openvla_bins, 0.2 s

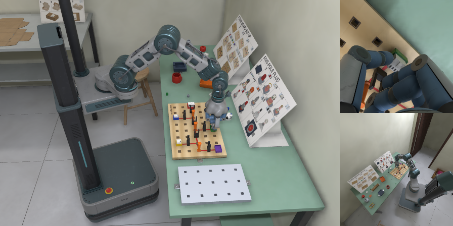R 217 56 1429, 0 75 66, 5 66 -75, 21, tips 0 -20 157, -15 0 129, 0 20 158, 23 0 97. Base. Camera 1042, 1 -75 -66

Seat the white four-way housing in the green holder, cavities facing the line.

127 131 131 128 128 128 9 128 128 128 128 128 128 128 128 128 128 128 128 128 128 128
